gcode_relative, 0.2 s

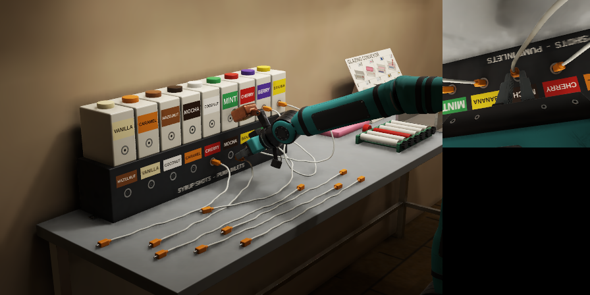R 745 -102 85, 81 -16 -56, 19 98 0, 14. Camera -175 1549 700, 49 -82 -30, -86 -51 -2

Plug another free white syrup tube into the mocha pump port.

G91 G1 X2.8 Y-0.1 Z0.4 A0.0 B0.0 C0.0 S0.0
